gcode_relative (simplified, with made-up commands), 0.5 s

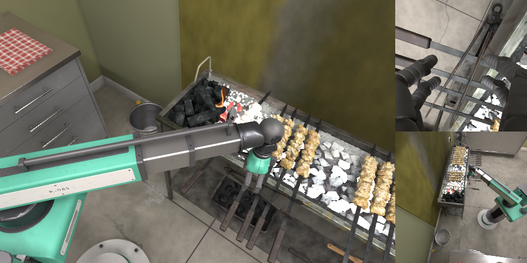R 237 -646 939, -10 7 -99, 99 -12 -11, 65, tips 19 -41 147, 18 40 147, -18 41 147, -18 -41 147. Camera -212 -474 1785, 60 2 -80, 6 -100 2

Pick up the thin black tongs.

G91 G1 X-21.1 Y-43.6 Z-1.6 A-3.3 B-3.7 C-17.9 S65.9
